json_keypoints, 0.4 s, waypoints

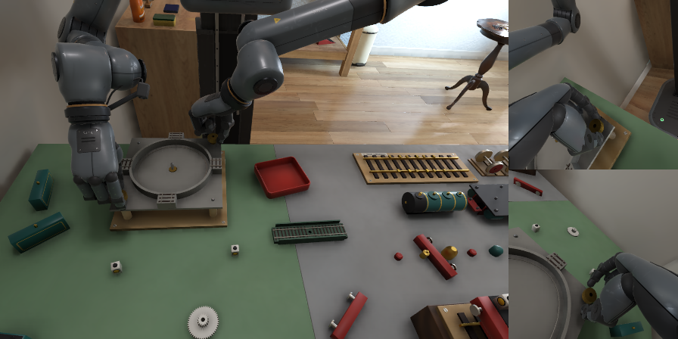R 534 -270 81, 0 1 -100, 100 6 0, 18, tips 17 23 123, 26 71 125, 6 44 74, -13 40 67. L 375 -85 80, 1 0 -100, 46 89 1, 8, tips 15 -28 123, 25 -62 125, 6 -44 65, -13 -41 57. Base. Camera 903 -112 510, -68 18 -71, 17 98 9
{"right": {"points": [533.7, -271.3, 200.7, 514.7, -271.5, 80.8, 552.6, -269.4, 80.8], "thumb": [17.0, 22.6, 123.3], "index": [25.7, 70.6, 125.1], "middle": [5.6, 43.5, 74.3], "ring": [-13.1, 40.2, 66.5]}, "left": {"points": [374.2, -85.6, 199.9, 381.7, -72.9, 80.0, 368.7, -97.7, 79.8], "thumb": [14.8, -28.3, 122.7], "index": [24.9, -62.0, 125.0], "middle": [5.6, -43.7, 64.8], "ring": [-13.4, -41.5, 57.3]}, "base": [0.0, 0.0, 0.000]}

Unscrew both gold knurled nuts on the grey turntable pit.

{"right": {"points": [531.9, -270.0, 199.2, 514.1, -262.5, 79.2, 549.2, -278.0, 79.2], "thumb": [17.1, 22.4, 123.4], "index": [25.2, 70.7, 125.1], "middle": [5.6, 43.5, 74.4], "ring": [-13.2, 40.4, 66.4]}, "left": {"points": [374.5, -83.9, 199.8, 375.7, -73.8, 79.8, 375.5, -93.8, 79.8], "thumb": [19.3, -41.5, 119.4], "index": [23.8, -46.4, 118.9], "middle": [5.6, -44.6, 64.0], "ring": [-13.3, -41.9, 56.9]}}
